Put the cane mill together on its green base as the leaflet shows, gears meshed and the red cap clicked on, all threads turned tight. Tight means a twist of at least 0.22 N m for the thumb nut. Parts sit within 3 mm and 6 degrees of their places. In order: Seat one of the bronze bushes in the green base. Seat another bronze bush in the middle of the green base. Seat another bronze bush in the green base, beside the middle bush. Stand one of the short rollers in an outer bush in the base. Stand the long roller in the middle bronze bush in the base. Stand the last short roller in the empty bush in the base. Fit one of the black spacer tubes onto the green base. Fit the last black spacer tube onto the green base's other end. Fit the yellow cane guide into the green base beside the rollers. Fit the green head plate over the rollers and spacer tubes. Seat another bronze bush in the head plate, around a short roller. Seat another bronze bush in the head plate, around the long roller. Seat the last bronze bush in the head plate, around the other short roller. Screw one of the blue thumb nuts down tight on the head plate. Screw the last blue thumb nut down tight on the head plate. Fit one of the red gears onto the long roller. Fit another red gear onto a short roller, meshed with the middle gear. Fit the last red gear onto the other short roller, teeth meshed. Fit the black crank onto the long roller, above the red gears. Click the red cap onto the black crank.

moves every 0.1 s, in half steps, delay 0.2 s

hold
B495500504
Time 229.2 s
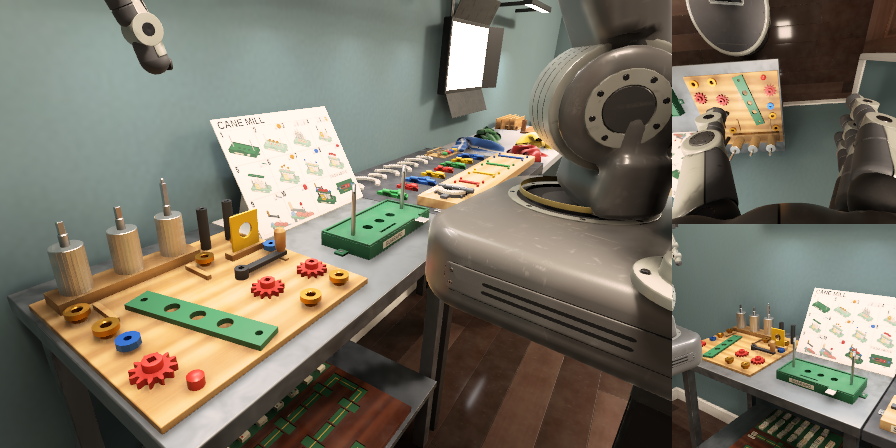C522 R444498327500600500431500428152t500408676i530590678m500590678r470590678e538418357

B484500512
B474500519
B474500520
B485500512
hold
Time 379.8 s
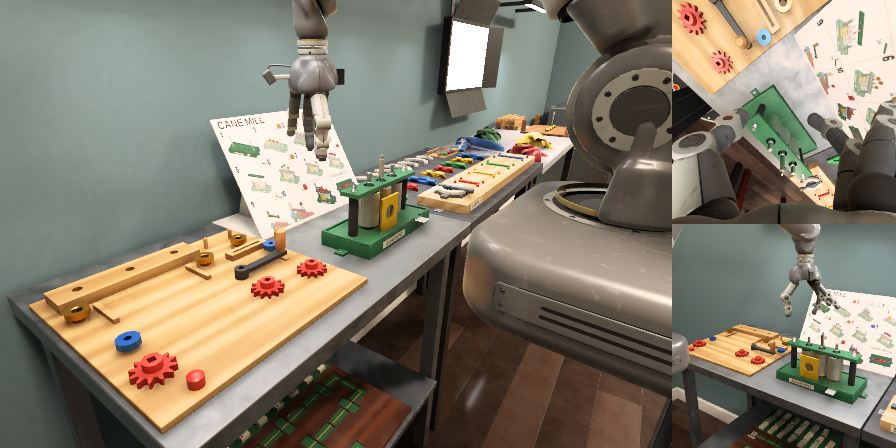C522 R489541464500600501472499596080t500440676i530622660m500543678r470625657e536431387

R445498481500534500500t500512500m500496500
R443500480500536500500t500512500
R443506480500536500500t500512500m500498500
R445510481499536502500t500503500
R447516481499536502500t500505499i500501499m500489498r500497502
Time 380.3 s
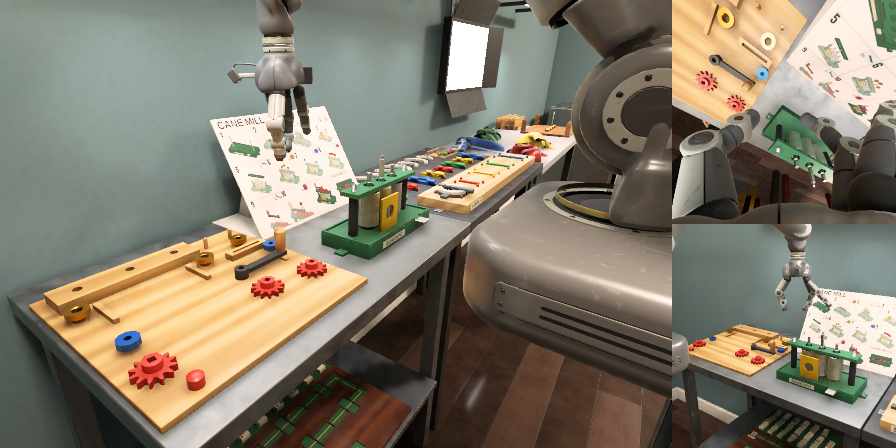C522 R472540458501600500511500599053t500456676i530622660m500533678r470625657e528434385

R449520482502536501500t500503500i500503497m500499500r500499500
R451528482500536500500t500505500r500501499
R455534483499536502500t500504500m500505501
R460542487501536502500t500506499i500502498m500492498r500499502
R466546488502536501500t500502500i500505496m500501500r500500501
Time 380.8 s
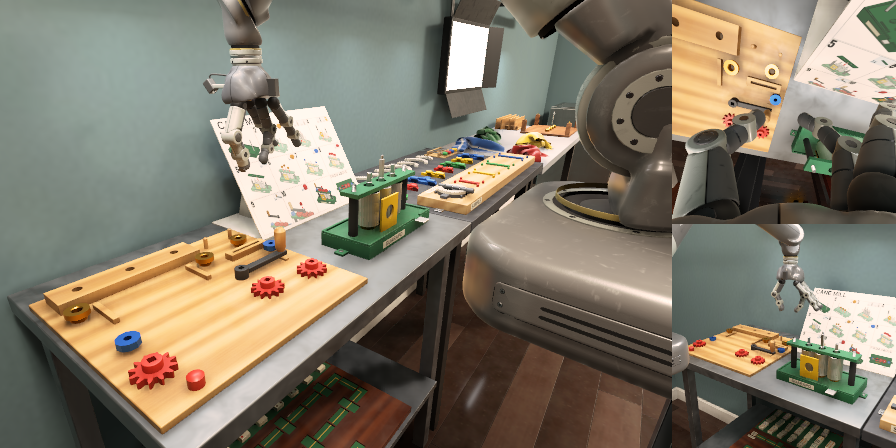C522 R457546453501600500545500590044t500463676i530621660m500530678r470624657e518441383

R470550489500534500500
R477554492499536502500i500504496
R483560493499536502500i500501499
R487566494502534501500r500501499
R488572497502530501500
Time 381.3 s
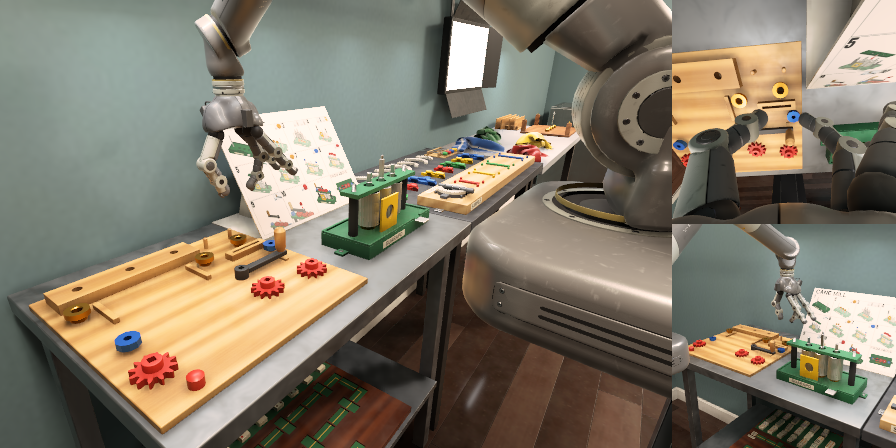C522 R449560450501600499573500569042t500466676i530625657m500531678r470624658e508449382

R493574496499520502500
R498562499499510502500r500502498
R500542500
R500520500
R501506498
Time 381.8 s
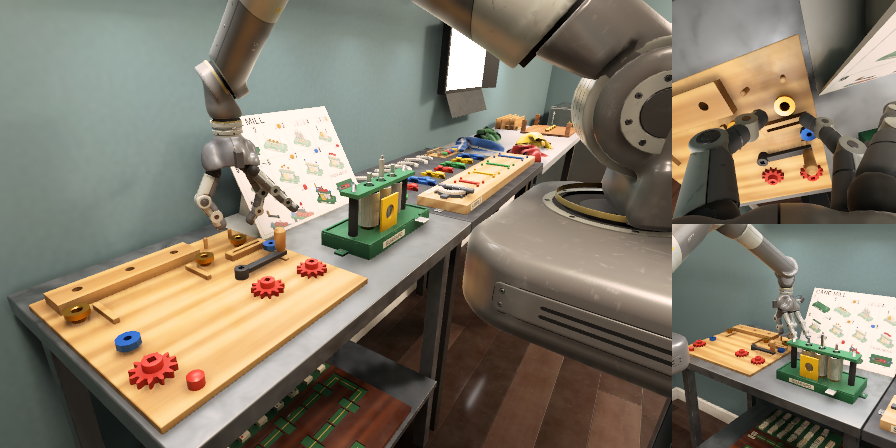C522 R447579449500600499585500553042t500466676i530625657m500531678r470623659e501459384

hold
hold
R500508500
R499516502
R501524502
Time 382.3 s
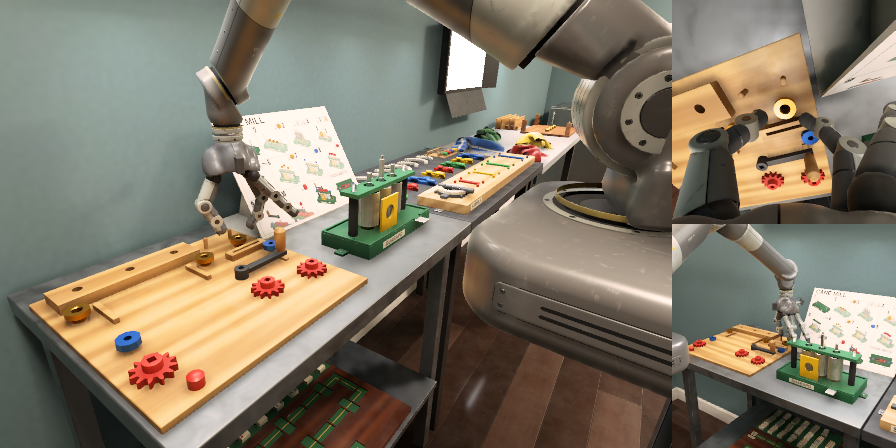C522 R447580449500600500585500553042t500466676i530625657m500531678r470623659e501460384

R501528502
R500526500
R500518500
R500508500
hold
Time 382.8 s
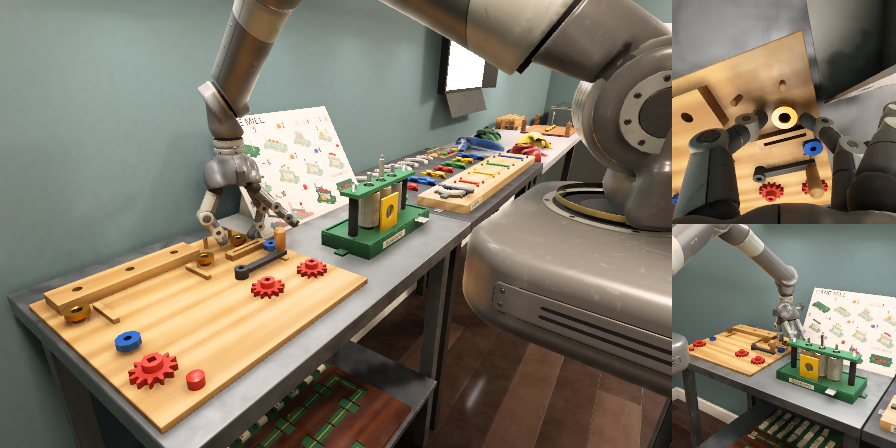C522 R447587449500600499585500553042t500466676i530625657m500531678r470623659e499464385

hold
Rt500504500m500496500r500502498
hold
Rt500504500m500496500
Rt500504500m500496500
Rt500504500m500496500
Rt500501500m500501500
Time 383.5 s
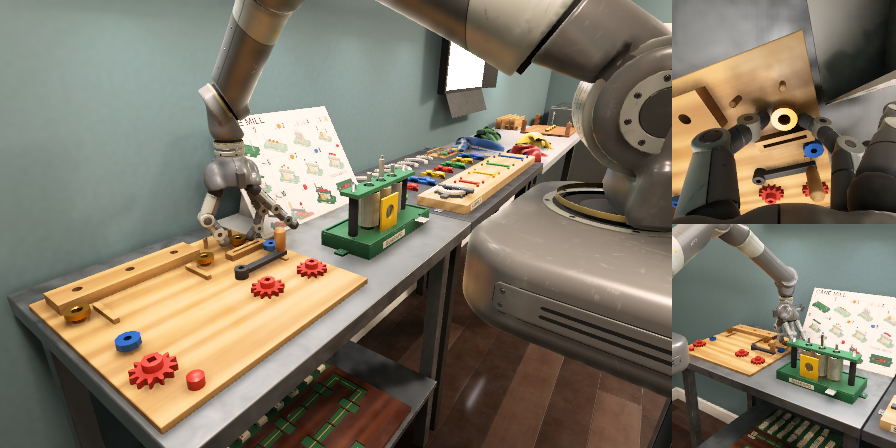C522 R447588449500600500585500553035t500469676i530625657m500528678r470622660e499464386

Rt500506498i500497502m500490497r500501499
Rt500513496i500493506m500479493r500498502
Rt500518493i500493506m500471488r500494505
R500490500t500518494i500492506m500473489r500492506
R502476501t500519494i500492506m500472489r500491506
R502452501i500492506r500493505
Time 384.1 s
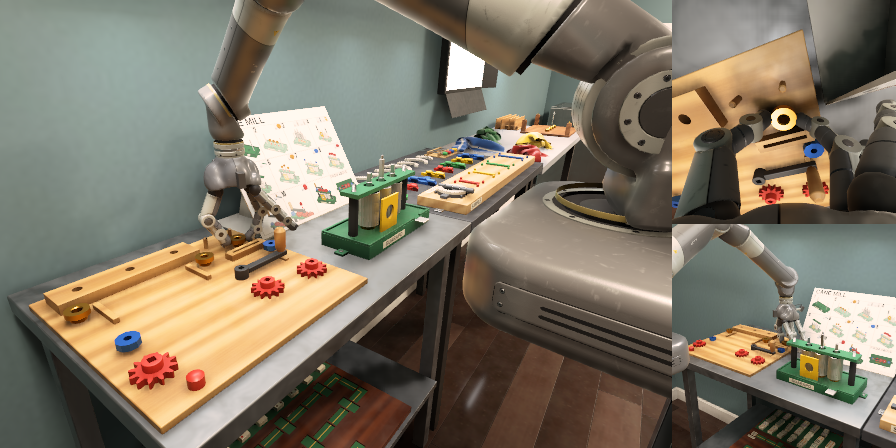C522 R447588449500600499585500553029t500472675i530618662m500525677r470618663e499464386

R502430501500502500500i500492505r500492505
R508410502500504500500i500492505r500492505
R515398506500506500500i500492505r500493504
R529396514501506498500i500492505r500494503
R541400518499508498500i500492504r500495502
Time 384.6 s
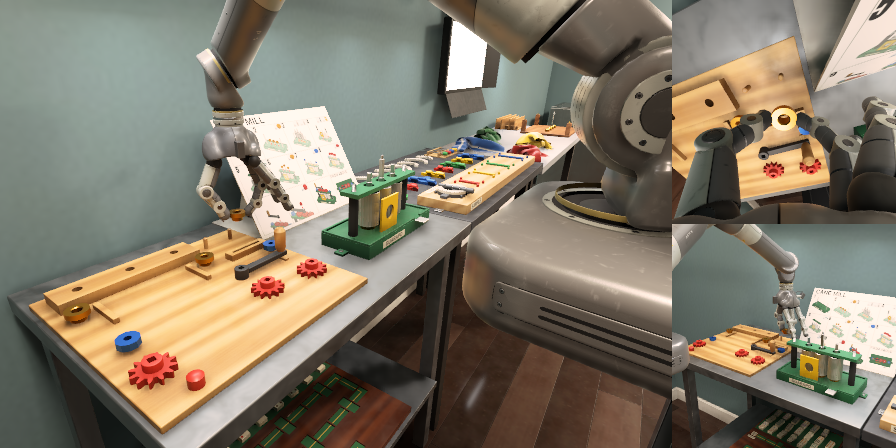C522 R448573449500600500586501551029t500472675i530607670m500525677r470606671e503456382

R558410524498510499500i500495502r500495502
R572424531500510500500i500497501r500495502
R585440536501510498500i500497501r500496502
R591456540499508498500
R596472542498508499500
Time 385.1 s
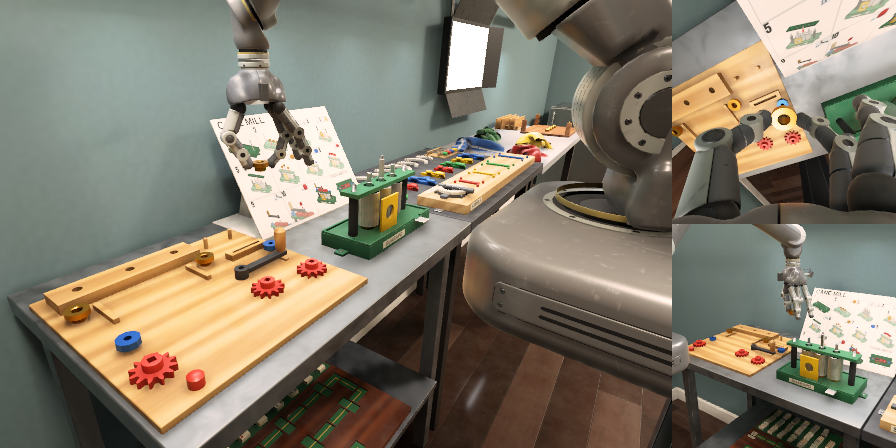C522 R461547455499600500590500544029t500472675i530597675m500525677r470598675e514442380

R600484543498510499500
R602488543501510498500
R600490543501510498500
R600492543500508500500
R602492543500508500500
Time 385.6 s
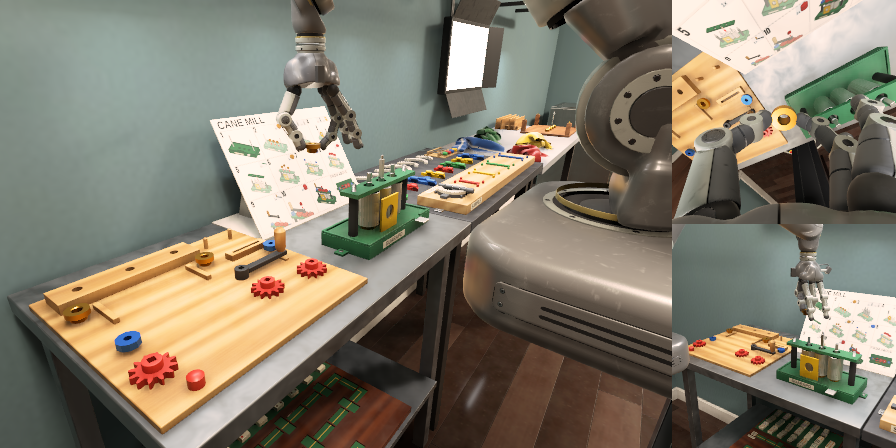C522 R490539467500600500594500535029t500472675i530595676m500525677r470595676e526434382

R602494543501510498500
R600498543501510498500
R598506542500508500500
R596512542500508500500
R580526533
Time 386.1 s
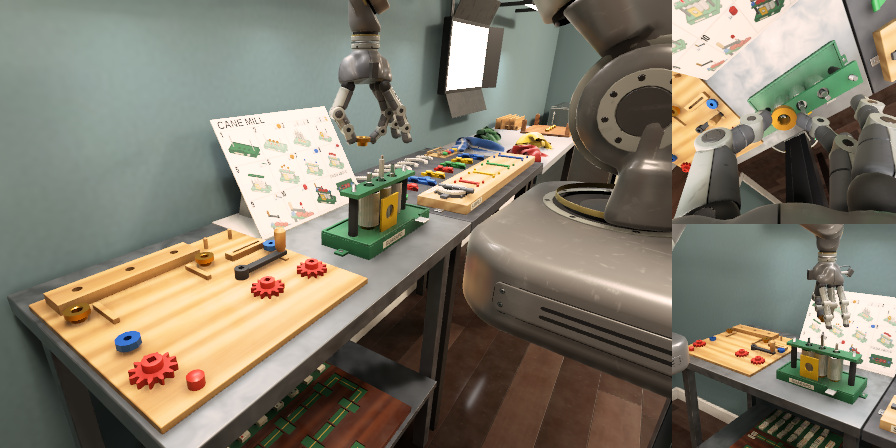C522 R518538479500600500596500527029t500472675i530595676m500525677r470595676e535432388

R556536522501502498500
R530534512
R509526505
R500514500
R500508500
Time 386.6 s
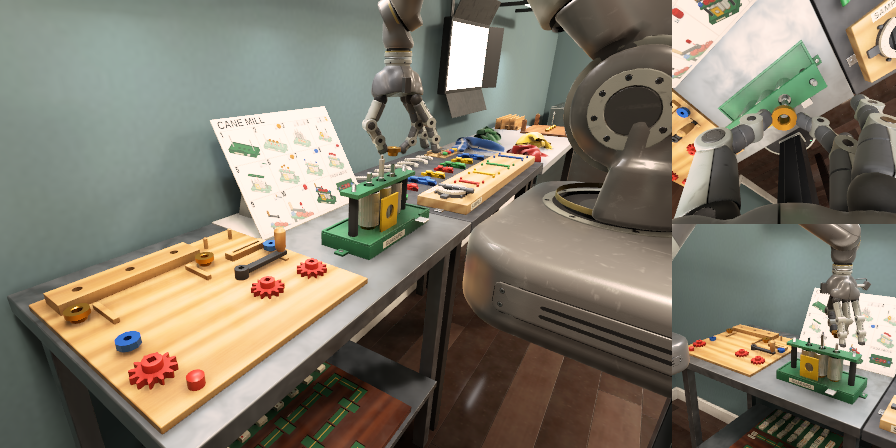C522 R535546486500600500597500524029t500472675i530595676m500525677r470595676e538435396

R500504500
hold
R499502498
hold
hold
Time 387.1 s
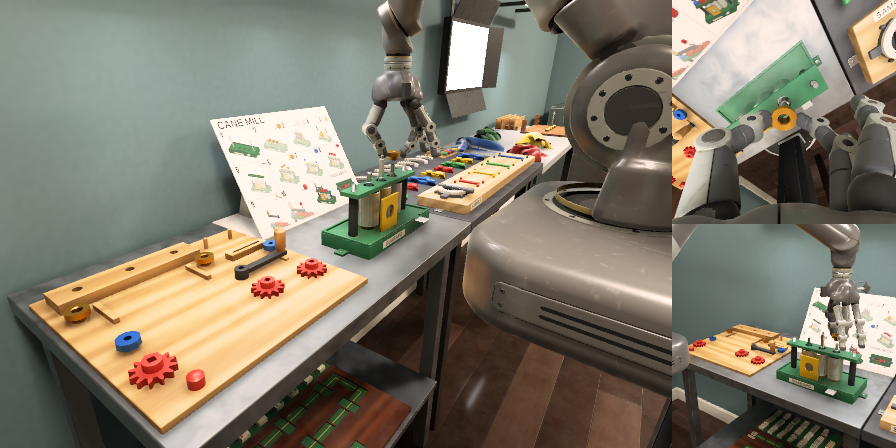C522 R535548486500600500597500524029t500472675i530595676m500525677r470595676e538436397

hold
R501506502
R503510503
R501512502
R502512501
R501514498
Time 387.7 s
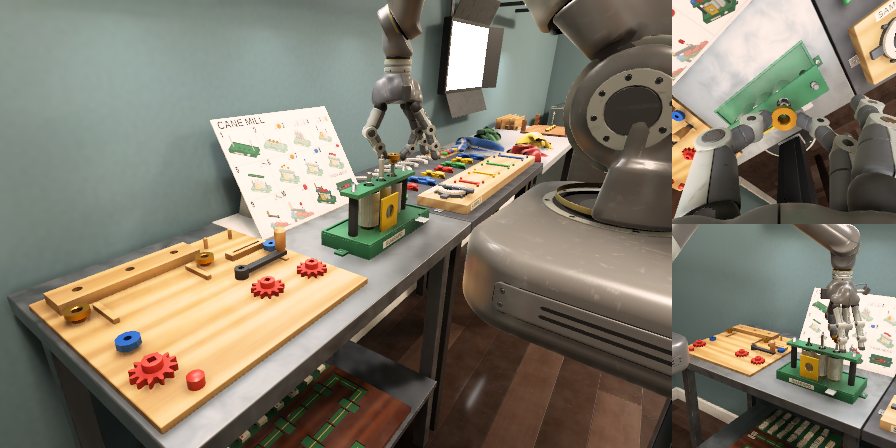C522 R535550486500600500597500524029t500472675i530595676m500525677r470595676e537436398

R501516498
R500520500
R500520500
R500518500
R500514500
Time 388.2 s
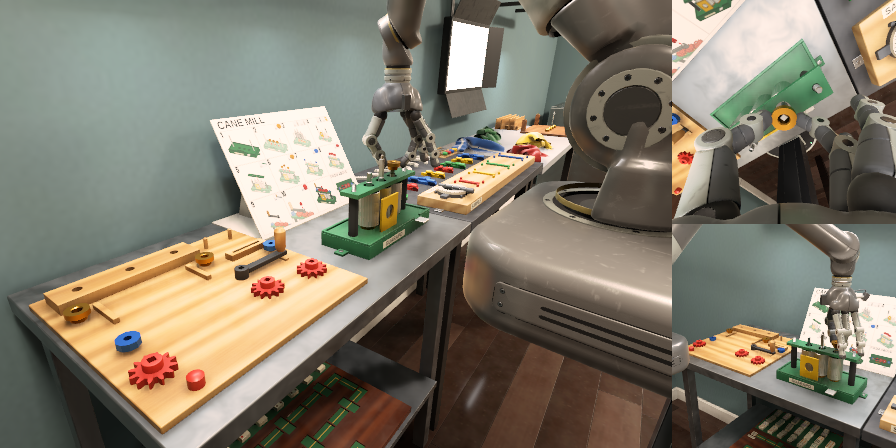C522 R535554486500600500597500524029t500472675i530595676m500525677r470595676e537438399

R500512500
R500512500
R500512500
R500510500
R500510500
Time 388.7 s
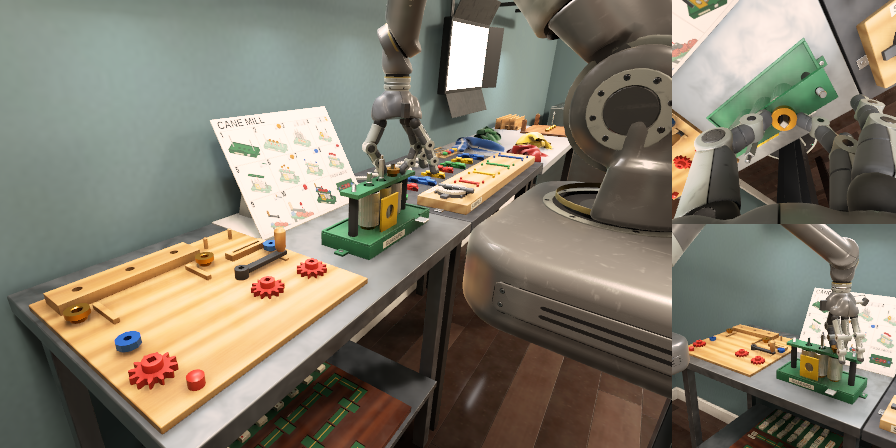C522 R535558486500600500597500524029t500473675i530595676m500525677r470595676e536439401

R501510498500500500500
hold
hold
Rt500509497m500485495
Rt500501500m500499500
Rt500498500m500501500
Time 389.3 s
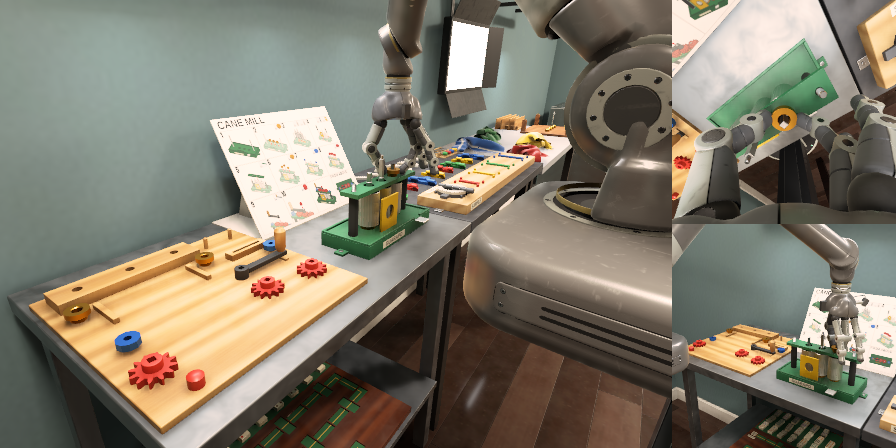C522 R535558486500600501597500524029t500473675i530595676m500525677r470595676e536439401

R500510500t500497500m500502500
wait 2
R501506498
R501502498t500498501
R500500500m500501501
R500500500m500501501
hold
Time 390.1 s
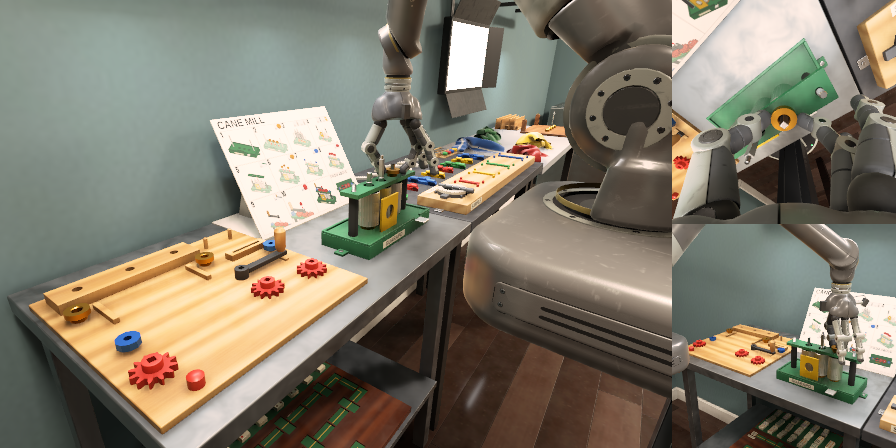C522 R535559486500600500597500524033t500470674i530595676m500527677r470595676e536439401

hold
R500494500
R500486500
R500474500i500508496m500501500r500508496
R500468500i500516491r500517491
R500472500i500517490r500523486
R500482500i500516490r500516489
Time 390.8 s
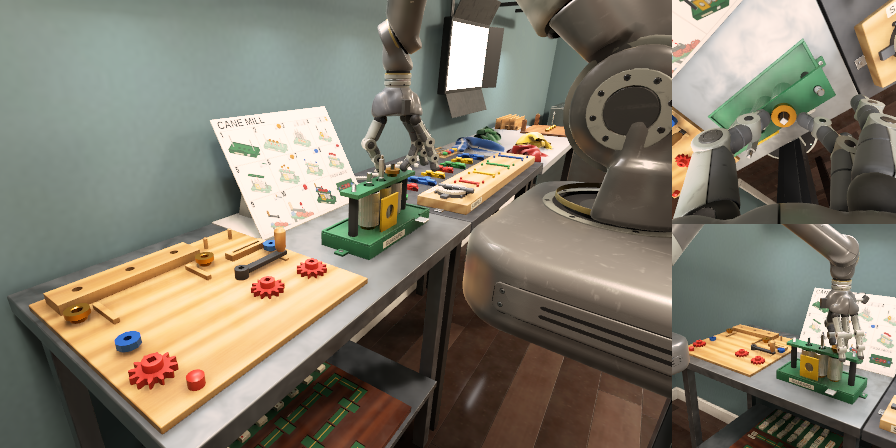C522 R535555486500600500597500524036t500469675i530596675m500528678r470596676e536438400

Ri500512491r500512491
R500498500i500510492r500508493
Ri500508494r500506495
hold
Rt500499501m500501500r500504496
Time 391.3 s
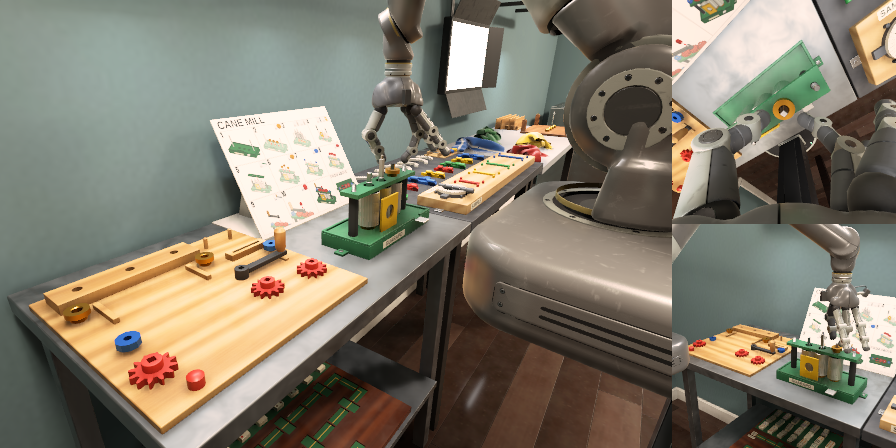C522 R535551486500600500597500524036t500469675i530619661m500529678r470622659e537437398

Rt500490504m500509503
Rt500471507m500529505
Rt500453504m500547503r500504496
Rt500449497m500550497r500503497
Rm500535494
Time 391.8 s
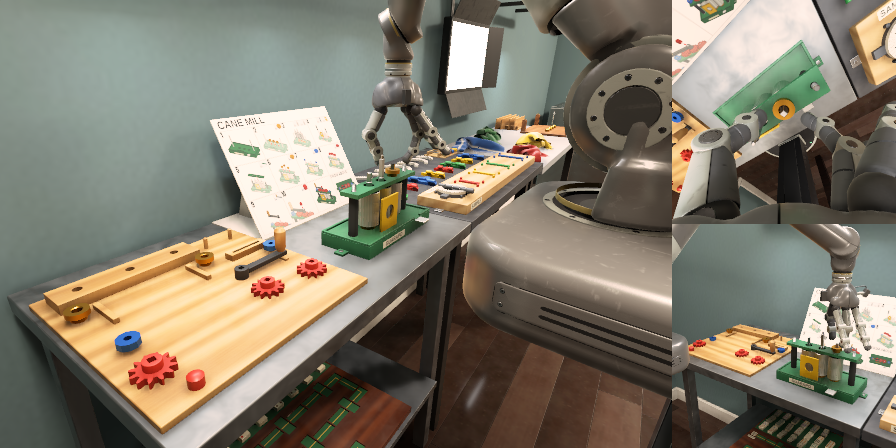C522 R535551486500600500597500524056t500460679i530625657m500539681r470622660e537437398

Rt500479494
Rm500506498
Rr500503497
R500498500t500502499m500496500r500504496
R500490500t500510499m500488500r500504496
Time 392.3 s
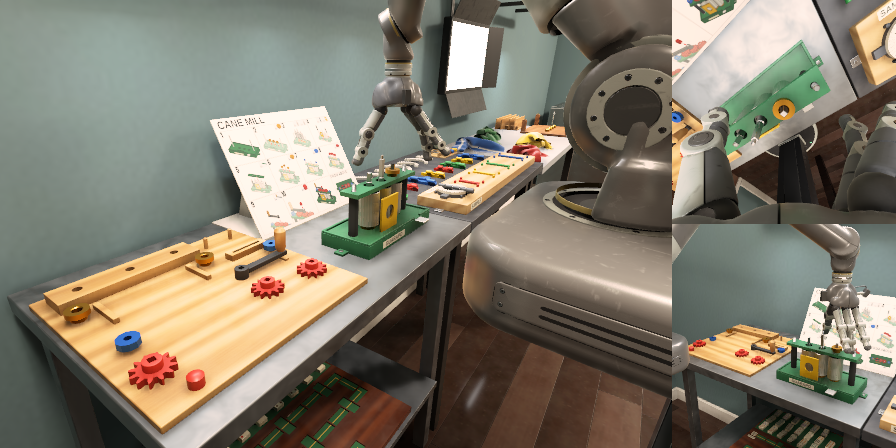C522 R535551486500600500597500524152t500410677i530625657m500590678r470621660e537437398

R500482500t500511499m500488500
R500486500t500510499m500489499
R500500500t500508500m500489500
R500528500t500507500m500488500
R500552500t500506500m500488500
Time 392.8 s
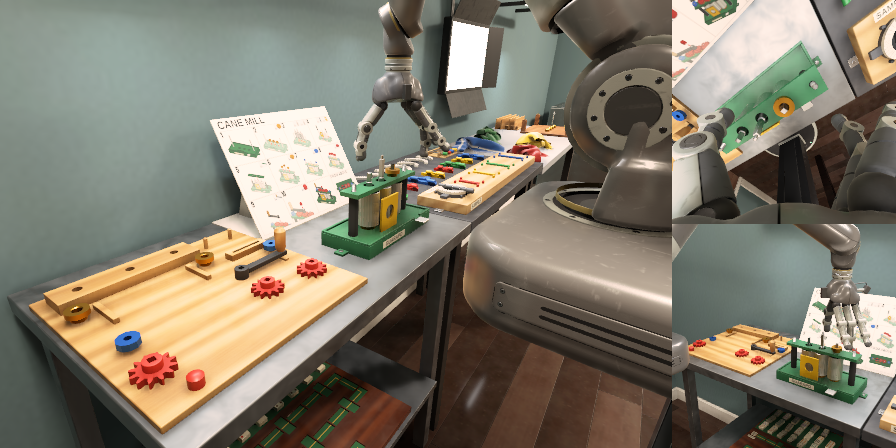C522 R535548486500600500597500524133t500420676i530625657m500577678r470620661e538436397

R500548500t500507500m500488500
R500528500t500507500m500488500
R501510498500500500500t500508499m500488500
Rt500509500m500488500
R500500500t500509500m500488495
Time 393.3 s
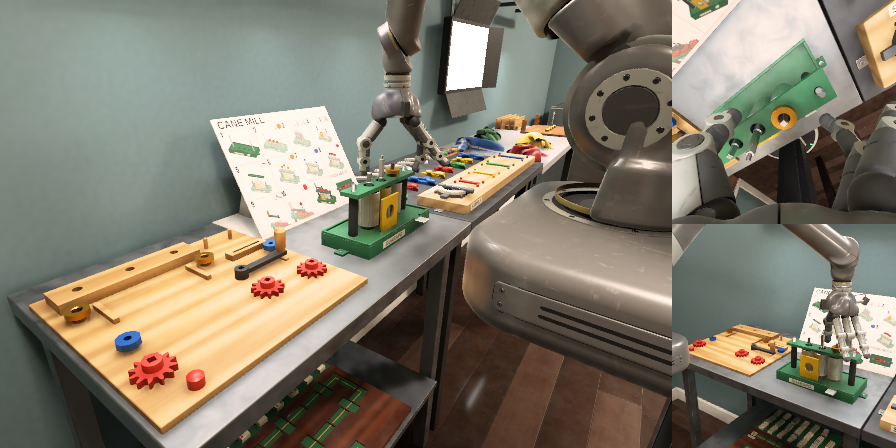C522 R535558486500600500597500524105t500430676i530625657m500559678r470620661e536439401

Rt500509500m500488489
Rt500510500m500487483
Rt500510500m500489487
Rt500510500m500490493
Rt500511493m500497498
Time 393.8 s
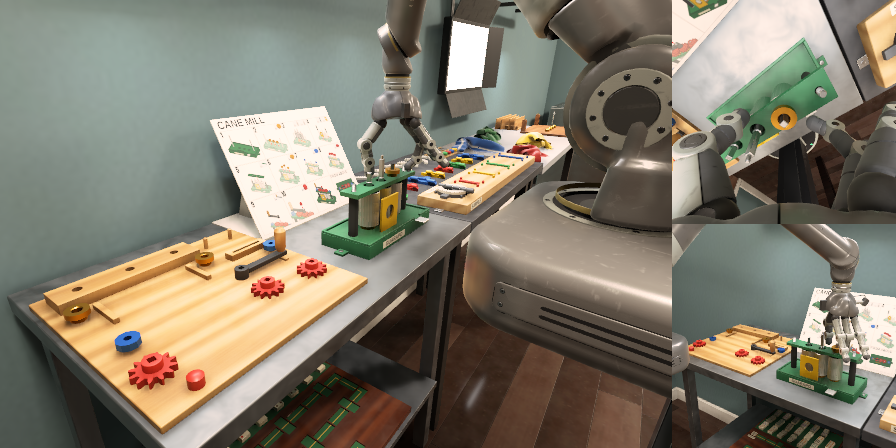C522 R535558486500600500597500524073t500442676i530625657m500538667r470620661e536439401

Rt500512488m500495499
Rt500512484
Rt500512487
Rt500509492
Rt500507497m500499500
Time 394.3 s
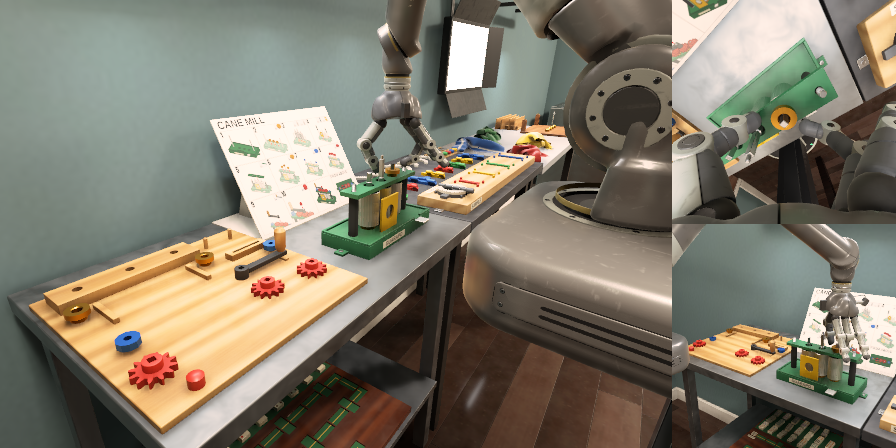C522 R535558486500600500597500524048t500458668i530625657m500529660r470620661e536439401

Rt500500503m500498500
Rt500498504i500498502m500492497r500502498
Rt500501500i500500499m500500501r500505496
Rt500504498m500502501r500503497
Rr500505496
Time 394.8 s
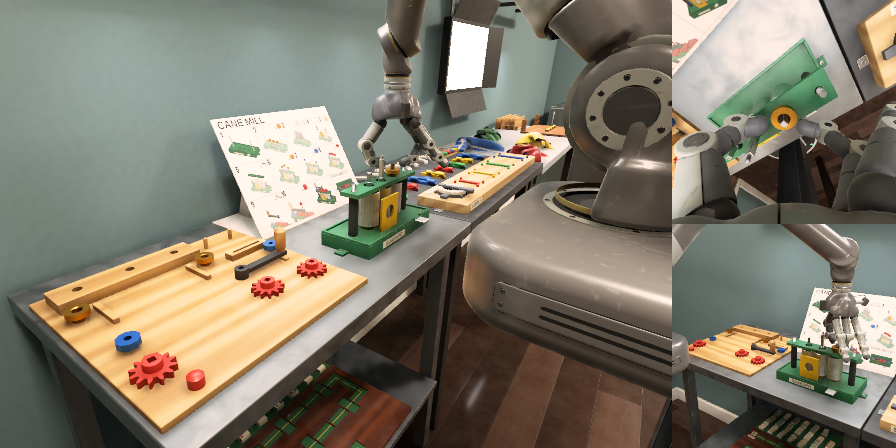C522 R535558486500600500597500524034t500467660i530624657m500525659r470620661e536439401

Ri500503497r500505496
Ri500503497
Ri500503497r500503497
hold
Ri500503497
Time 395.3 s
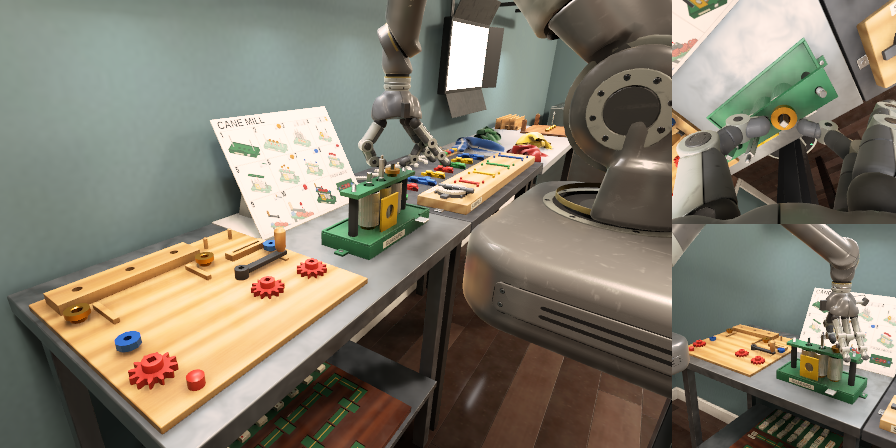C522 R535558486500600500597500524032t500471658i530620661m500526660r470624658e536439401

Ri500503497
Ri500503497
Ri500504497
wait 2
Ri500505496
Rt500505500i500505495m500495500
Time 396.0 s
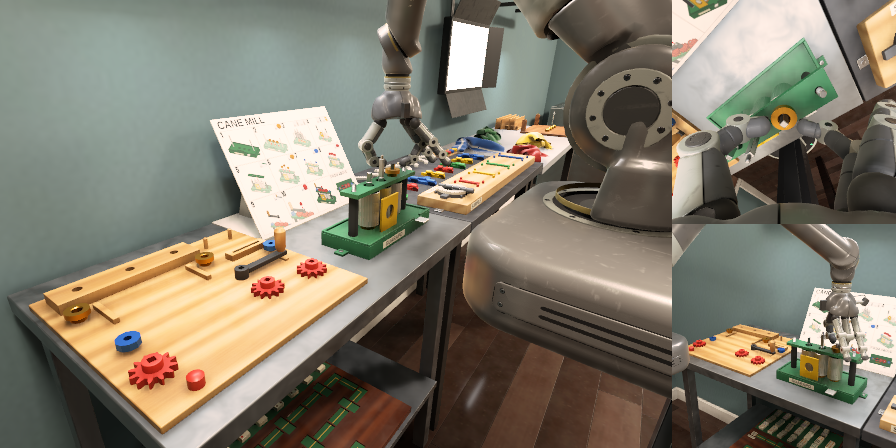C522 R535558486500600500597500524032t500471658i530619662m500526660r470625657e536439401

R500502500i500504496
Rm500495500
Rt500503500m500495500
Rt500503500
Rt500503500
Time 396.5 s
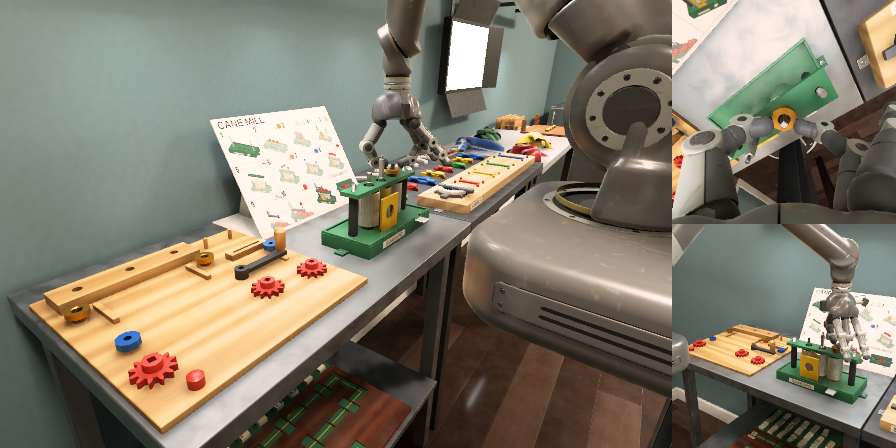C522 R535558486500600500597500524023t500475658i530624657m500521660r470625657e536439401

Rt500500499m500497499
Rt500504497i500495504m500491496r500495504
Rt500501499i500500501m500498499r500500501
Rt500501501m500503501r500501499
R500502500m500505502
R500504500i500501499m500504502
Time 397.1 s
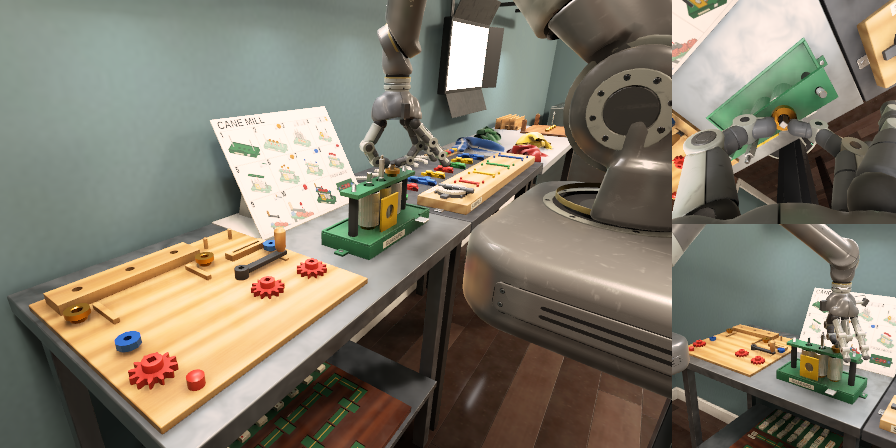C522 R535558486500600500597500524012t500479656i530622659m500514658r470622659e536439401

Rm500501501
R502502501
R502504501
R500506500
R500512500t500501500
R500520500
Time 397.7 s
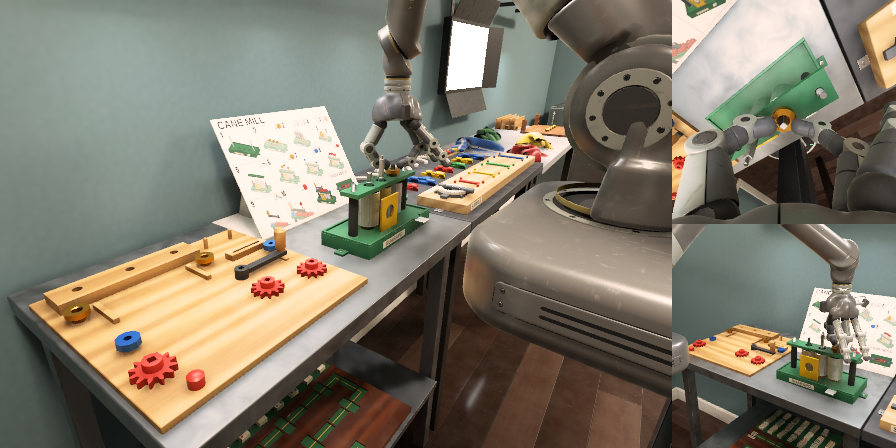C522 R535559486500600500597500524017t500479658i530624657m500519660r470624657e536440401

R500526500
R501532498m500500501
R501534498t500499501m500500501
R501534498t500502500i500497503m500496499r500497502
R501536498t500505499i500494505m500491497r500494505
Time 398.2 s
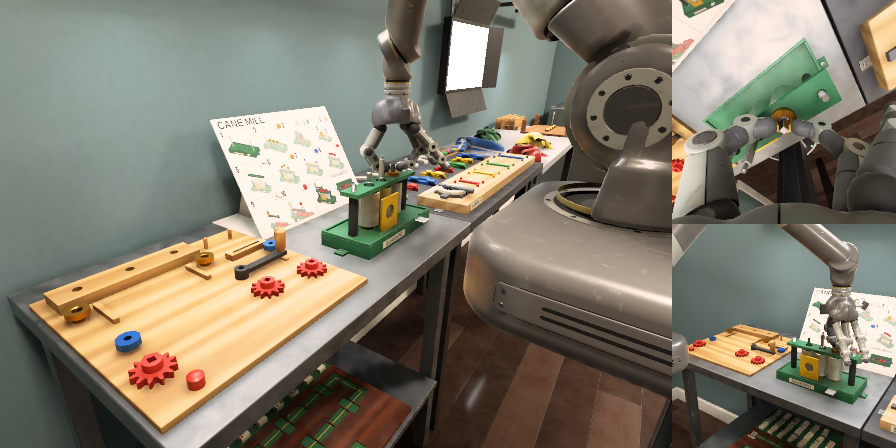C522 R535561487500600500597500524016t500479657i530625657m500518659r470624657e535441402

Rt500509498i500493506m500485495r500492506
R504532499t500512497i500492506m500482493r500492506
Ri500492506m500482493r500492506
Rt500508499i500492506m500485495r500492505
R501526498t500504500i500499501m500492498r500498501
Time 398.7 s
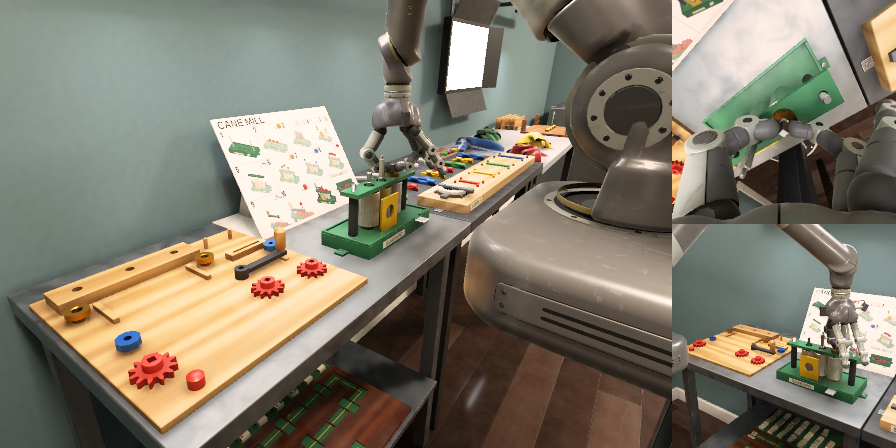C522 R535562487500600501597500524008t500483652i530618663m500514655r470617663e535441403

R501520498t500499500i500505497m500499500r500504497
R501506498t500498500m500501500r500506496
R501484498t500497501m500502501
R501462498i500502498
R502446501i500502498m500501500
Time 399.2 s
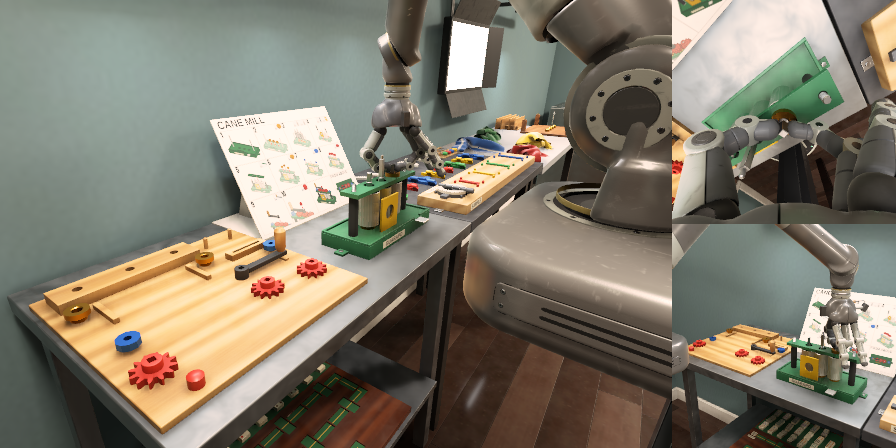C522 R535563486500600500597500524009t500482652i530617664m500514654r470615664e535441403

R502456501t500498501i500505496m500503501r500503498
R498472501t500497503i500505496m500505503r500506496
R498486499t500496504m500505504r500506496
Ri500505496m500504503r500505496
Rt500497502i500504496m500503502
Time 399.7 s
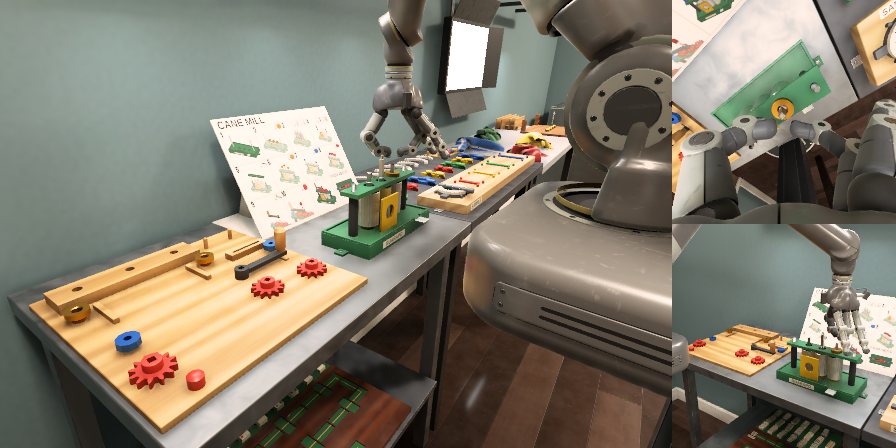C522 R535552486500600500597500524016t500479654i530619662m500518656r470619661e537437399

Rr500502498
Ri500504496
R500500500t500497504m500503503
Rt500483515m500517514
Rt500459522m500541520
Rt500443516m500552516
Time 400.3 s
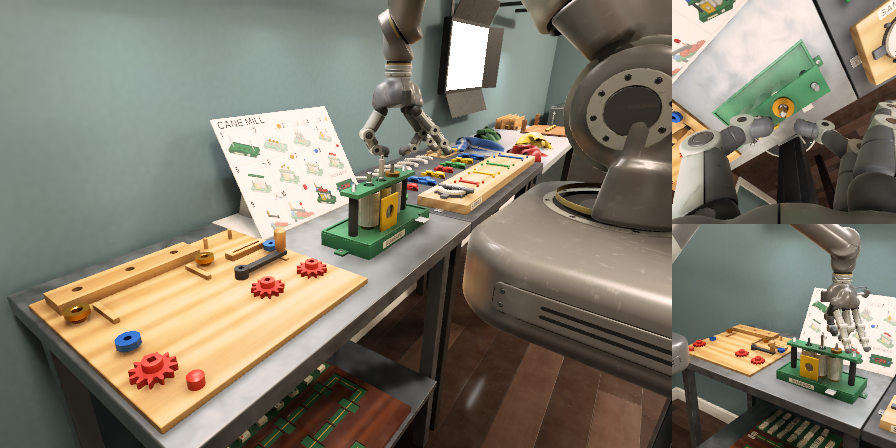C522 R535551486500600500597500524025t500475658i530621660m500523660r470624657e537437399

Rt500452506i500505496m500545505
Rt500468497m500531498
Rt500484496i500503497
hold
Ri500499500
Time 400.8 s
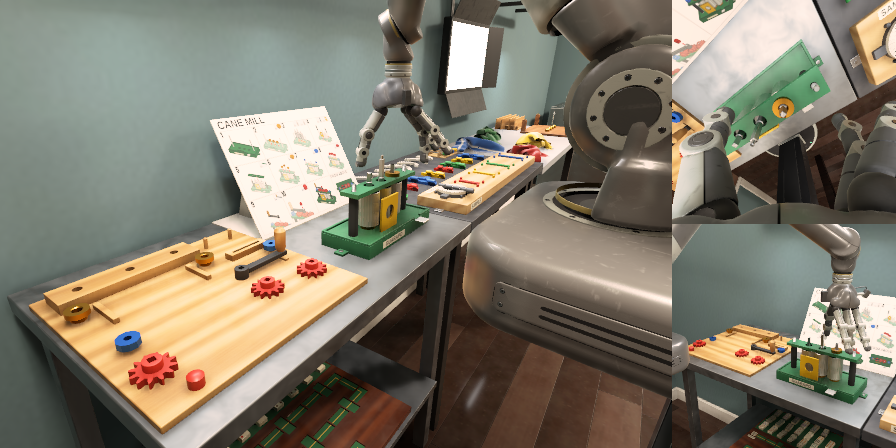C522 R535551486500600500597500524138t500419679i530624658m500580680r470624657e537437399

R500494500t500507500m500491500
R498484499t500511500m500488500
R491468493t500511500i500501500m500489500
R479450486t500509499m500490499
R458446474t500507499m500489499
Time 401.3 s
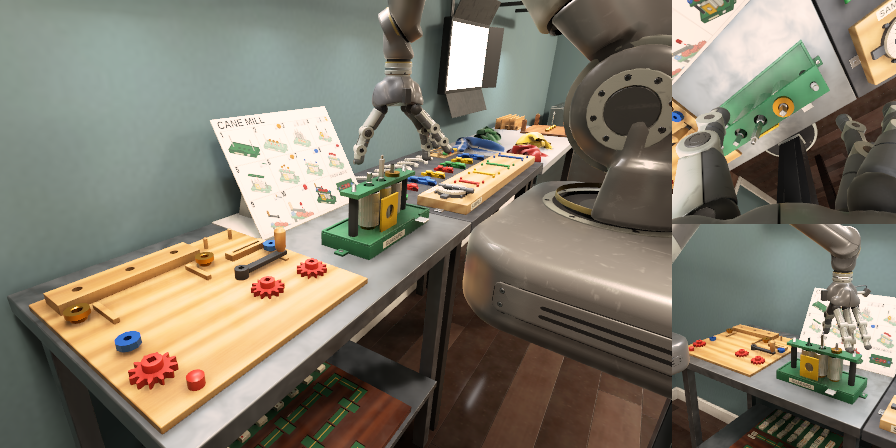C522 R535550486500600500597500524144t500415677i530624657m500582679r470624657e537437398

R431456458500498500500t500507499m500489499
R413474449t500506500m500488500
R407490445t500507500m500487500
R406502443498498499500t500507500m500487501
R406510443t500508500m500487500
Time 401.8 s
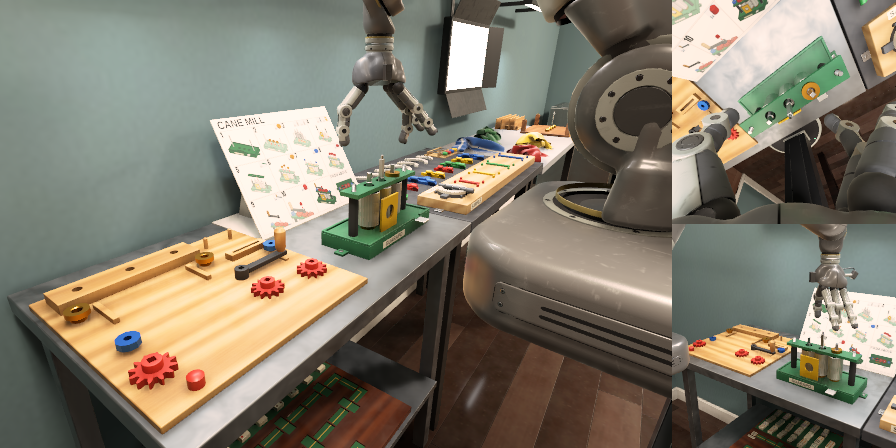C522 R521538478500600500597500525116t500427676i530625657m500566678r470624657e536431388

R406514443500498500500t500509500m500488500
R408514443t500509500m500488500
R408514443499498502500t500510500m500488500
R407516445t500510500m500488500
R405516444500498500500t500510500m500489500
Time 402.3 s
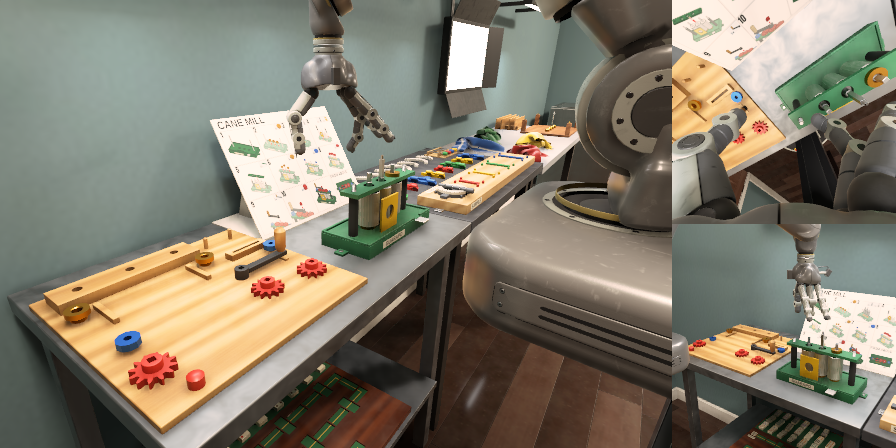C522 R494541462501600500597499526086t500437676i530625657m500547678r470624657e529431378

R406516443500498500500t500510500m500495500
R408516443499498502500t500511500m500496500
R409516446499498502500t500512500
R409522446500498500500t500512500
R410530444500498500500t500508500
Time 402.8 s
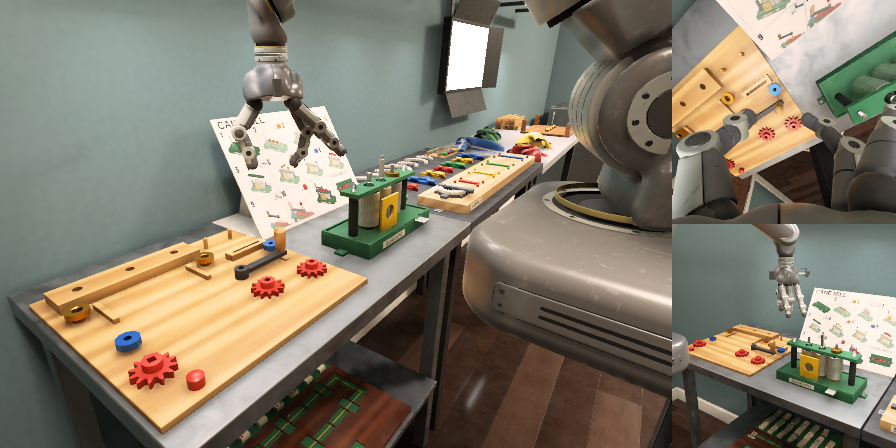C522 R468545446500600500596500528060t500451676i530625657m500534678r470624657e519435372

R413542447499498502500t500508498i500498502m500485496r500498502
R420556453499498502500t500503500i500499500m500499500r500501500
R434572461t500508498i500499501m500492498r500499501
R448588469499498502500t500502501i500502498m500507502r500501499
R468590481i500504496
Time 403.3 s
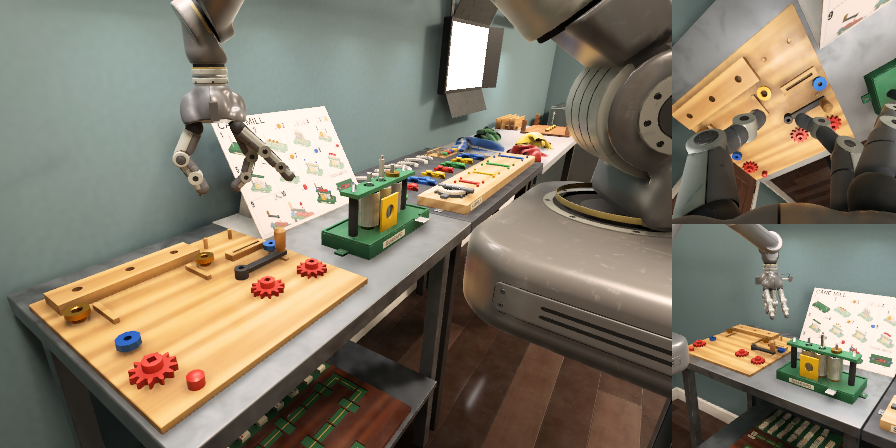C522 R444555431501600500596499529038t500463675i530623658m500525676r470624657e507445368

R484582491i500503497
R495564496i500503497
R500542500
R502522501
hold
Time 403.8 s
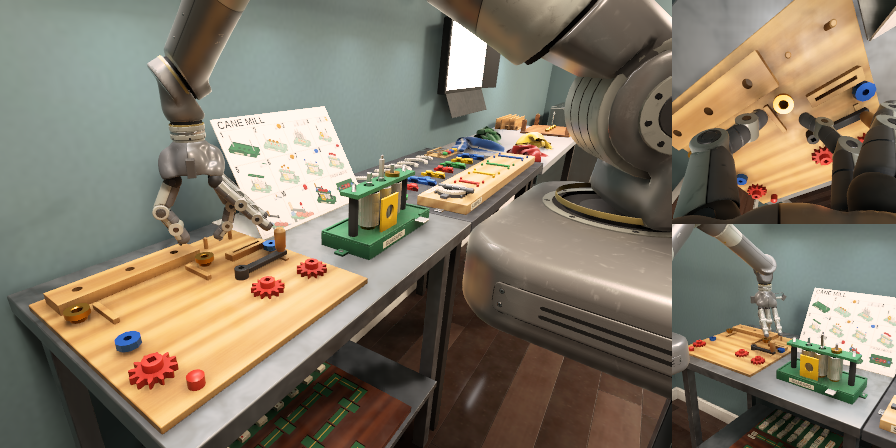C522 R435577426501600499595500530042t500465676i530622659m500531678r470622659e497457369

hold
hold
hold
R499508502
R499516504
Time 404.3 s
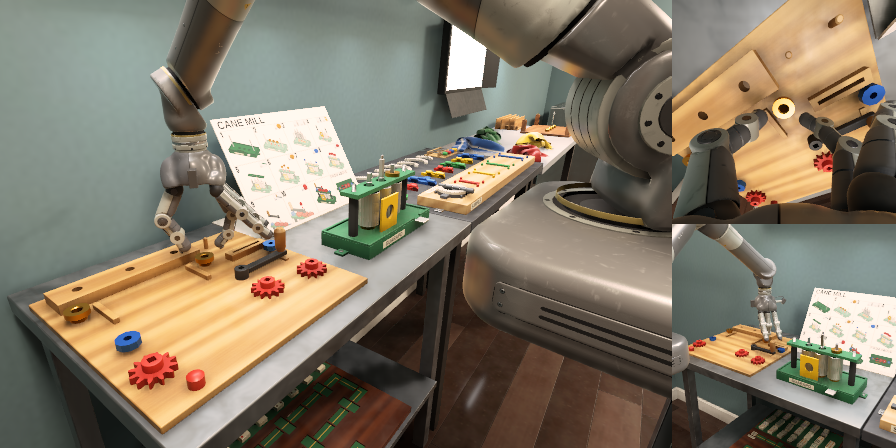C522 R436580426500600499595500530043t500465676i530622659m500531678r470622659e496458369

R499524504
R501530502
R502526501
R500518500
R500510500
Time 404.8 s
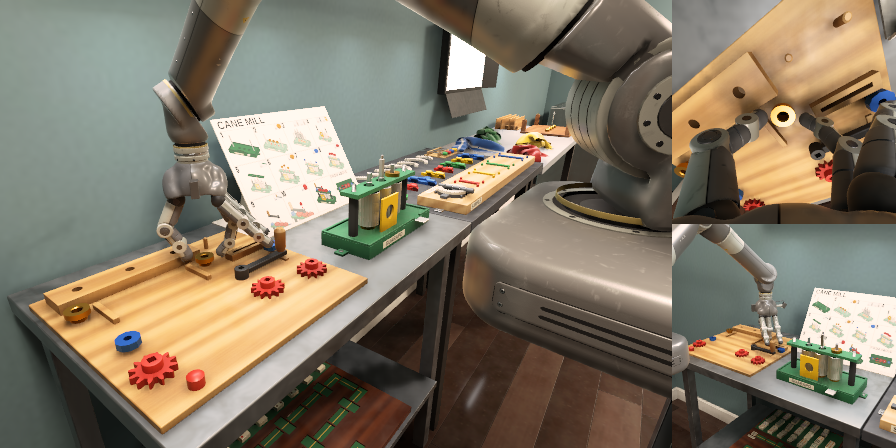C522 R436586427500600499595500530042t500466676i530622659m500531678r470622659e495461370

Rt500499500
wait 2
Rt500505500i500503498m500495500
hold
R500502500501500498500m500495500
Rt500505500m500495500
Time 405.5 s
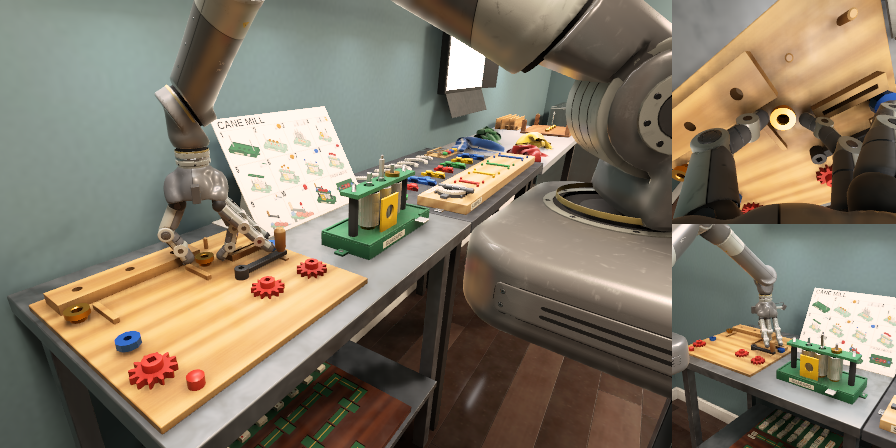C522 R436587427500600499595501530041t500467676i530622659m500531678r470622659e494462371

Rt500500501m500495500
Rt500506498i500498502m500490497r500501499
Rt500513495i500493506m500479492r500498502
Rt500520492m500472487r500494505
R501496498t500519493i500492506r500492507
